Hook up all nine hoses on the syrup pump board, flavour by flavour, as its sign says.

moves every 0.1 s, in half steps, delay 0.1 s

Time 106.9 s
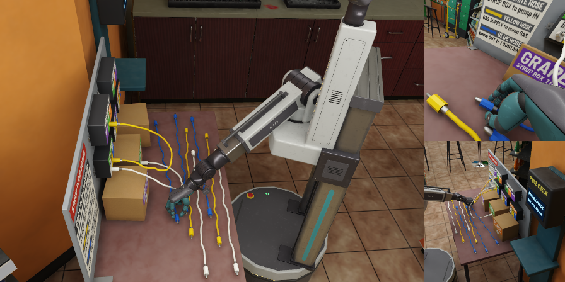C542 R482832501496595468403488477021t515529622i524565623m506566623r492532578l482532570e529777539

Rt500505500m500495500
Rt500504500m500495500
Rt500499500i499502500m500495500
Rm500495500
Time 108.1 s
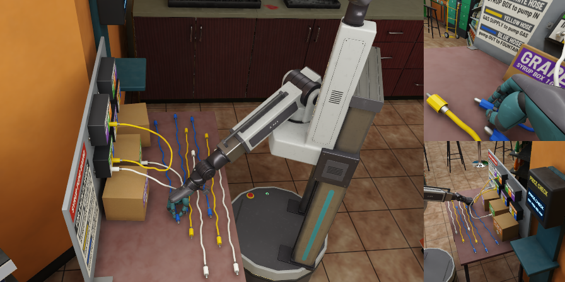C542 R482832501496595468403488477011t515535622i524562623m506559623r492530573l483531564e529777539

Rr500499496l501499496
R504490500501502497500r500499496l501500496
R514478496502506496500r500499496
R529456487503514493500r500499496l500500498
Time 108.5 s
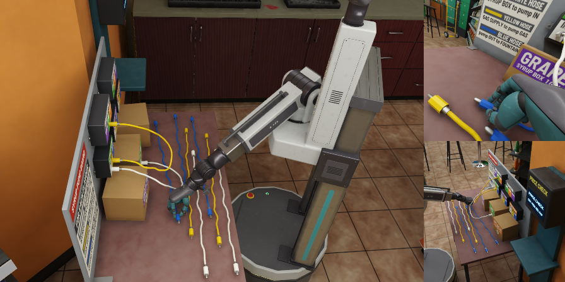C542 R484830500497595469403490479011t516535621i524562623m507559623r492529568l484530559e530775537

R543436478505524490500i498491498r500499496l500501498
R545426474505530490500
R541428475505534492500
R535430473503538498500t501518493m499489495r499501498
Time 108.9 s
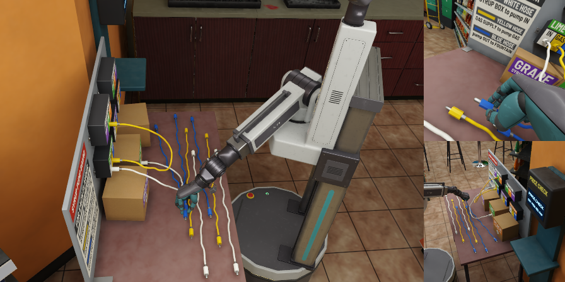C542 R493815495497596473400497500010t516535621i523561623m507559623r493528565l483531557e540760528

R529432475503538501500
R524432478501538502500
R521432480502538503500
R517428482500538504500
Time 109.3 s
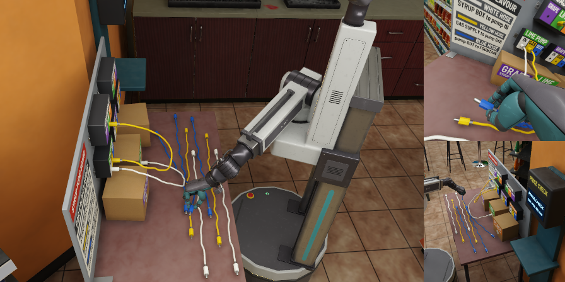C542 R499802490489597476403495525010t515535622i523561623m506559623r492529565l483531557e547751519

R512424485499538506500
R508418490499538506500
R501410494500536507500
R494406501499536506500
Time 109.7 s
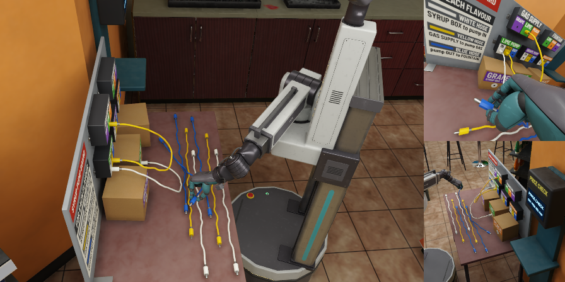C542 R501782488477595482417490555010t515535622i523561623m506559623r492529565l483531557e552735506

R488404507498538504500
R477404516499538503500
R466408526498536501500
R454420540500538500500
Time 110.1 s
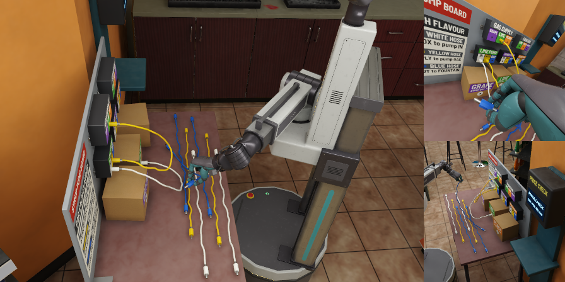C542 R498763490470595487433489574010t515535622i523561623m506559623r492529565l483531557e549723500

R444438554502538499500
R432466566502536499500
R426494574503532501500
R427520576504528500500
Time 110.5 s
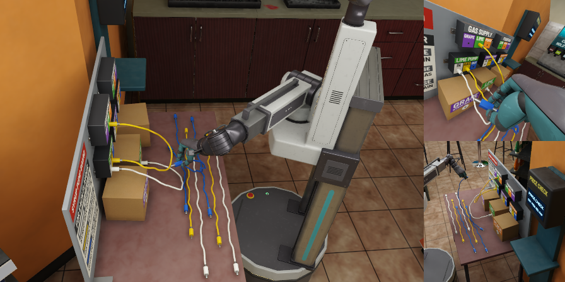C542 R485752503468595496456489589010t515535622i523561623m506559623r492529565l483531557e535711500

R427536576504526500500
R428544573507522500500
R428548570507518500500
R427550564504516500500
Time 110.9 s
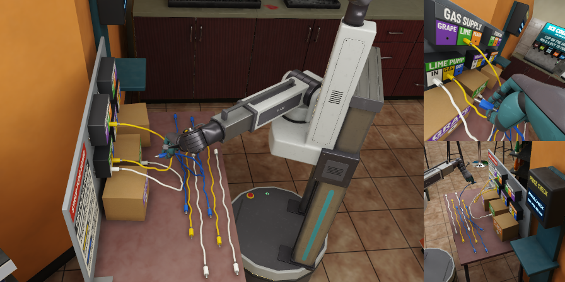C542 R467761521468595506475485596010t515535622i523561623m506559623r492529565l483531557e513720509

R423552562506516499500
R419550560506516499500
R416548554503514498500
R413544549504512495500
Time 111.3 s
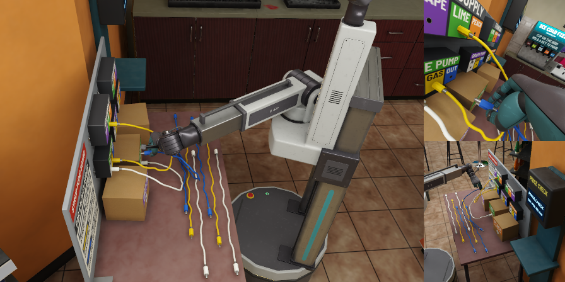C542 R450772534471595514486482597010t515535622i523561623m506558623r492529565l483531557e493730514

R413536542504510495500
R427528531502508496500
R449516520502506499500
R473506510
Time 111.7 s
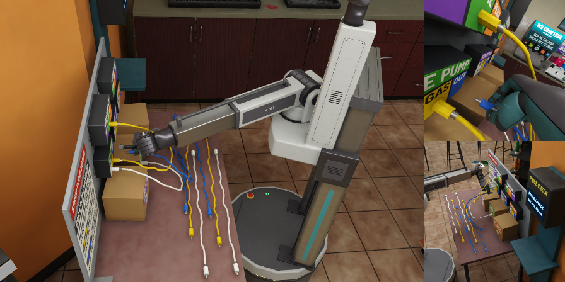C542 R434778541475595518492480598010t515535622i523561623m506558623r492529565l483531557e475736517

R490500504500500500500
hold
hold
hold
hold
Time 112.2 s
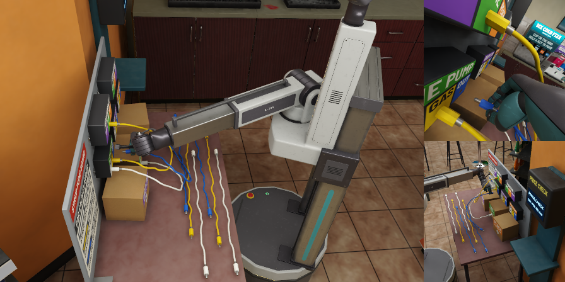C542 R433779541475595518492480598010t515535622i523561623m506558623r492529565l483531557e474736517

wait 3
R490500499502498503500
R477500498504496507500
R469500496504496507500
R467500497507496507500
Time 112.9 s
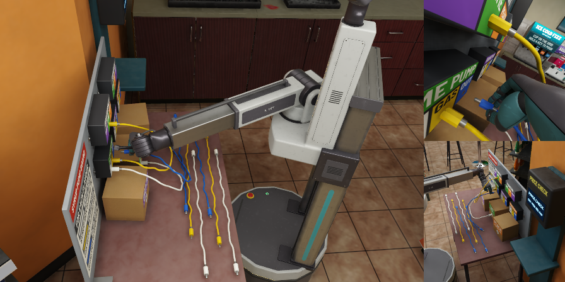C542 R430779540472594519491478597010t515535622i523561623m506558623r492529565l483531557e472737516

R470500497
R476500499
R482500502
R487500501
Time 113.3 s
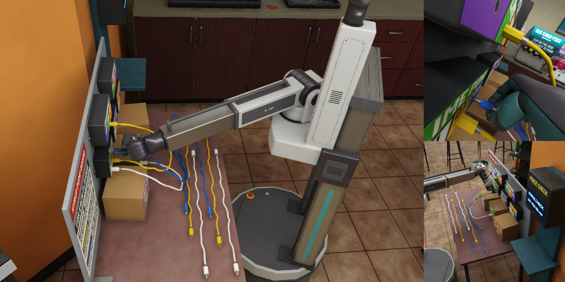C542 R424779539469593522491475596010t515535622i523561623m506558623r492529565l483531557e468738514

hold
hold
hold
hold
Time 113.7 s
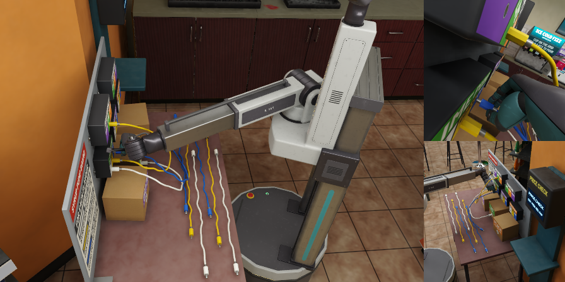C542 R423778539469593522491475596010t515535622i523561623m506558623r492529565l483531557e467738514

R488500500t503522491i499489497m499488495
R481500500t504532484i498483495m499482491
R479502497t505534482i498482494m499481490
R479502497r500500498
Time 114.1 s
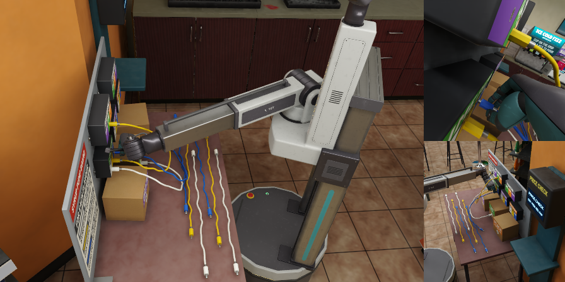C542 R421778539469593522491474596009t514535622i523560622m503558623r492529565l483531557e465738513

R476504496i497482494
R475506497
hold
hold
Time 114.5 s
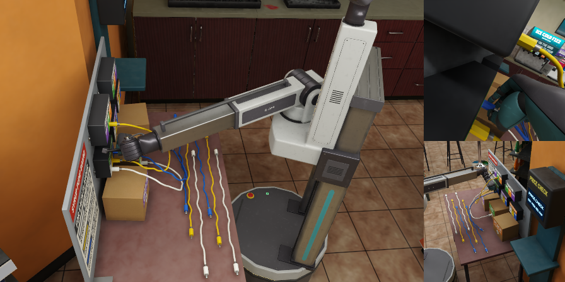C542 R420778539469593522492474596009t512536621i523561623m504559623r492529564l483531557e463739513

R483506496
R486504497t507530485i498483495m501481491
R493504500t507527487i498485495m502483492
R497502502t506526488i498486496
